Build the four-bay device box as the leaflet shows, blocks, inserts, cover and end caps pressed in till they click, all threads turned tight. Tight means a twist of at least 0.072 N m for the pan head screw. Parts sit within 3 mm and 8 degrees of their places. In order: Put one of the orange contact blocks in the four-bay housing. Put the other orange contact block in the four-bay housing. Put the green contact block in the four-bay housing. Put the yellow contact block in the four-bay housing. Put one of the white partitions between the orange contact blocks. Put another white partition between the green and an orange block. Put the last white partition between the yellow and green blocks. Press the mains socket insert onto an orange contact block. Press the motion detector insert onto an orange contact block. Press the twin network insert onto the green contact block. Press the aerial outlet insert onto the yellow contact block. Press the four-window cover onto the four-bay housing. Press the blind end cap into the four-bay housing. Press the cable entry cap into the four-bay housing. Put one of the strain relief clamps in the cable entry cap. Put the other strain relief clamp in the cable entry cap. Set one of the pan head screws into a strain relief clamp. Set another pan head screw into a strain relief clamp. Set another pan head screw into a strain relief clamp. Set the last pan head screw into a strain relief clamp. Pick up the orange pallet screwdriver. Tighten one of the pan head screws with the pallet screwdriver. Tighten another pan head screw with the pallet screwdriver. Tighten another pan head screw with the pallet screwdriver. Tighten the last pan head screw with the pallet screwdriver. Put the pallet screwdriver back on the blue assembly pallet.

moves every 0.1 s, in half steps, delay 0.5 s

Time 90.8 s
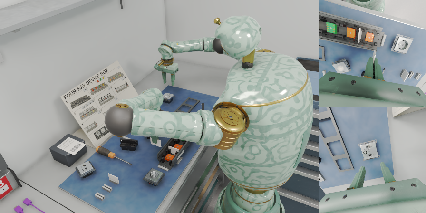C535 R496704597500600500415500553043e567646587 L477704470499600499447499415002e459622409

L524506519
hold
hold
L501500499
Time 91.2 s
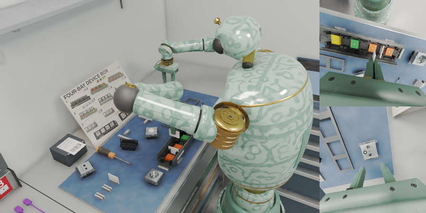C535 R496704597500600500415500553043e567646587 L498706485499600499446499416002e463620434

L501504499
L500524500
L496544501
L496542501
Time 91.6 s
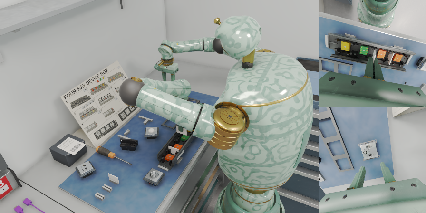C535 R496704597500600500415500553043e567646587 L506708492500600500447500416002e465621442

L499528499
L501520499
L501522499
L500524500
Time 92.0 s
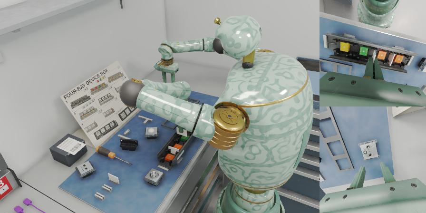C535 R496704597500600500415500553043e567646587 L506711492500600500446500416002e465622442

L500524500
L500522500
L501522499
L501514499
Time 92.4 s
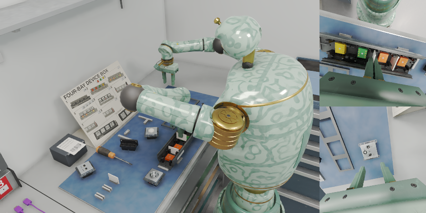C535 R496703597500600500415500553043e567646587 L506718492500600500446500416002e464628444

L500506500
hold
hold
hold
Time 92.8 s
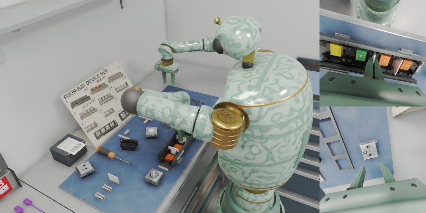C535 R496704597500600500415500553043e567646587 L506723492500600500446500416002e464632445

L501502499500500500516
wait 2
L500498500
L500492500
L500480500
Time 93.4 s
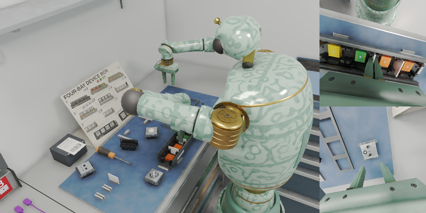C535 R496704597500600500415500553043e567646587 L506724492500600500446500416002e464633445

L501466499
L501450499
L492444491
L475450480
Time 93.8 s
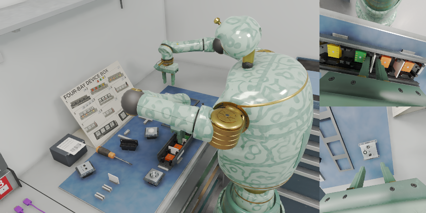C535 R496704597500600500415500553043e567646587 L506724492500600500446500416018e464633445

L447464463
L418478443e470496398
L400488430
L396494426499498499500
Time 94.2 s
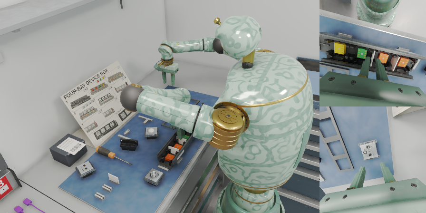C535 R496704597500600500415500553043e567646587 L506716492500600500446500416018e464628444

L396498426
L394498424
L392500424
L394500427
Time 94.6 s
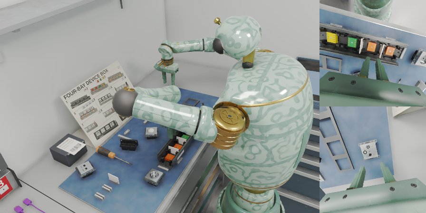C535 R496704597500600500415500553043e567646587 L493710483500600501446501416018e461623430

L394502427
L393504426
L396508426
L400512430
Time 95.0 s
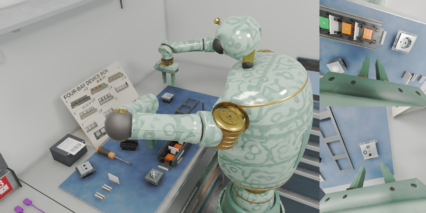C535 R496704597500600500415500553043e567646587 L471709468501600500447501415018e458626405

L414514439500500503500
L437510456
L463506474
L486502491
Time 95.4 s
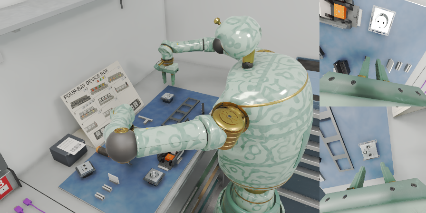C535 R496704597500600500415500553043e567646587 L448710453501600500447501415018e461630388

L497500500
hold
hold
L501520501
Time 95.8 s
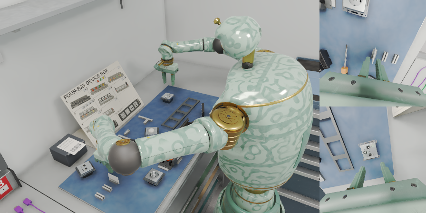C535 R496704597500600500415500553043e567646587 L432712442500600500447500415018e463634381

L503540503500502500500
L501548501
L500544500
L500536500
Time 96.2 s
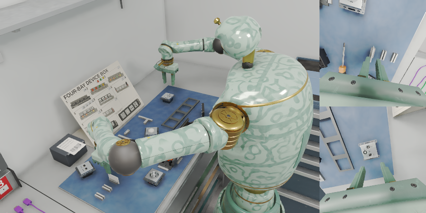C535 R496704597500600500415500553043e567646587 L431713441500600500447500415018e463634380

L500524500
hold
L501502499
hold
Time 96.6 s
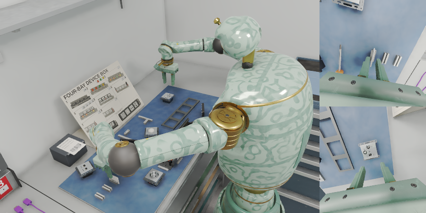C535 R496704597500600500415500553043e567646587 L432721442500600500446500416018e462637382

hold
L500498500500500500482
hold
hold
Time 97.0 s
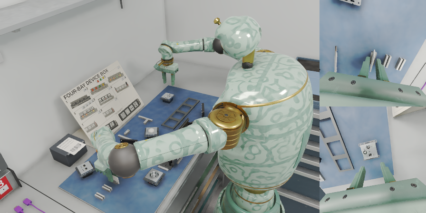C535 R496704597500600500415500553043e567646587 L432725442500600500446500416018e461640383

hold
L501496499e500494500
L501486499e500486500
L500472500
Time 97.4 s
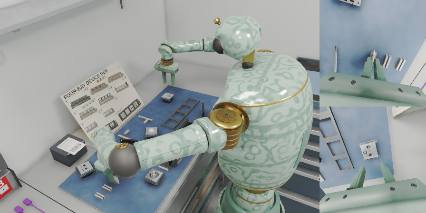C535 R496704597500600500415500553043e567646587 L432725442500600500446500416002e462640383

L501456499
L501448499
L503446500
L504446501
